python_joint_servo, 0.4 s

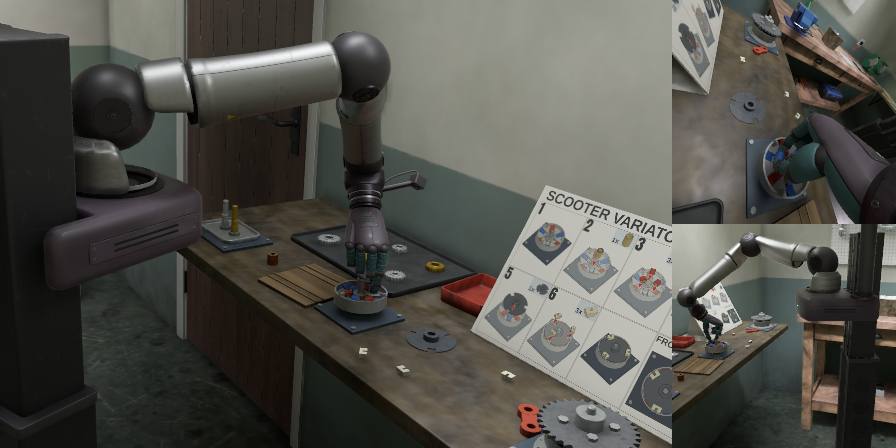R joints 36 80 49 75 105 -91 -7, 517 -163 65, 2 -5 -100, -78 -62 2, 2, tips 15 35 124, 16 58 126, 6 45 63, -10 43 56, -22 41 51. Torso joints 849. Base. Camera -611 -820 624, 79 52 -33, 57 -82 7
arm.servo_j([0.628, 1.397, 0.850, 1.315, 1.838, -1.591, -0.123])
arm.gripper.move(0.002)
arm.move_thumb(0.015, 0.035, 0.124)
arm.move_index(0.016, 0.058, 0.126)
arm.move_middle(0.006, 0.045, 0.063)
arm.move_ring(-0.010, 0.043, 0.056)
arm.move_little(-0.022, 0.041, 0.051)
torso.move(0.849)
base.move(0.000, 0.000, 0.000)

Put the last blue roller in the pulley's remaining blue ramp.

arm.servo_j([0.621, 1.420, 0.839, 1.298, 1.829, -1.580, -0.120])
arm.gripper.move(0.000)
arm.move_thumb(0.016, 0.047, 0.120)
arm.move_index(0.018, 0.046, 0.122)
arm.move_ring(-0.010, 0.043, 0.055)
